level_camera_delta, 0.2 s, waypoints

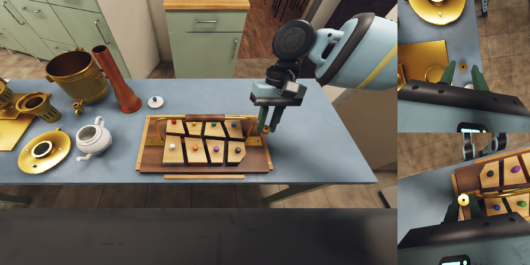R 189 357 237, -1 91 -42, -100 -1 0, 23. L -692 396 171, 39 91 -14, -34 1 -94, 38. Base. Head 0 58. Camera 1199, 0 85 52, 100 0 0

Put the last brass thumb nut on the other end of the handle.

R500501500500500500477 L500500500 B500500500 E500500
